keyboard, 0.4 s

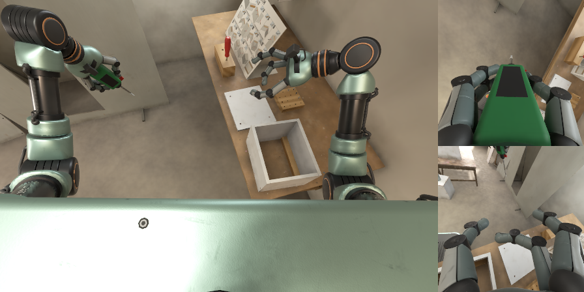R 111 394 406, -81 52 29, 13 -33 94, 43, tips 0 -47 145, 12 44 147, -12 -17 119. L -354 444 447, 1 93 37, 76 -25 60, 35, tips 0 27 145, 12 -26 146, -12 -25 146. Base. Camera 773, 0 91 42, 100 0 0

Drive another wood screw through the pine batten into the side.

R> d6 f12 s9 k1 l2 x1 L> d19 f18 s14 i3 e4 l3 x15
